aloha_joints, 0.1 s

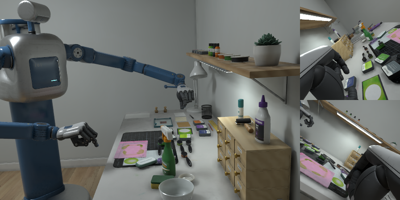R joints 44 48 -85 114 -43 -19 99, 621 17 866, 39 53 -76, 51 56 65, 0, tips 30 63 114, 25 68 177, 8 62 105, -14 57 94, -32 55 85. L joints -1 76 -12 64 -30 57 86, 624 752 902, 33 -26 -91, -71 56 -42, 25, tips 23 -34 155, 23 -99 156, 9 -62 105, -14 -57 94, -30 -56 84. Torso joints 436. Camera 1808 -703 1367, -71 68 -20, 70 71 -6
[-0.018, 1.328, -0.216, 1.121, -0.518, 0.994, 1.503, 0.19, 0.023, -0.034, 0.155, 0.023, -0.099, 0.156, 0.009, -0.062, 0.105, -0.014, -0.057, 0.094, -0.030, -0.056, 0.084, 0.769, 0.837, -1.485, 1.998, -0.744, -0.334, 1.735, 0.00, 0.030, 0.063, 0.114, 0.025, 0.068, 0.177, 0.008, 0.062, 0.105, -0.014, 0.057, 0.094, -0.032, 0.055, 0.085, 0.436]

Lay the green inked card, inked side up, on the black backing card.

done
